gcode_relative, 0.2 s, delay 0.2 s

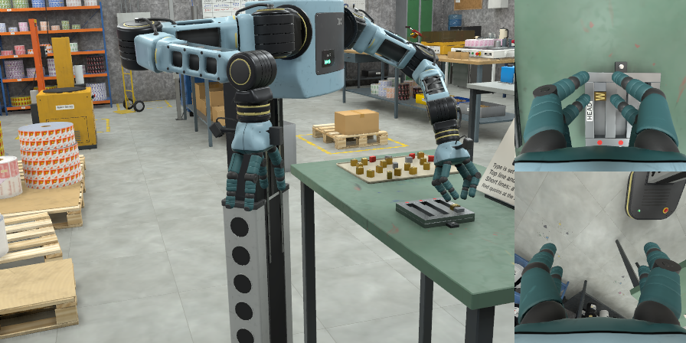R 151 -482 1070, 0 0 -100, 0 100 0, 112, tips 19 -66 131, 19 66 131, -19 66 131, -19 -66 131. L 422 95 929, 29 -31 -91, -74 -67 0, 29, tips 19 23 131, 19 -22 131, -19 -22 131, -19 23 131. Base. Camera 627 -1361 1369, -46 85 -25, 88 46 -4

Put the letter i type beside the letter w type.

T1 G91 G1 X-0.3 Y0.4 Z0.2
T2 G91 G1 X-30.2 Y46.7 Z5.0 A-0.3 B0.2 C-1.0 S28.7
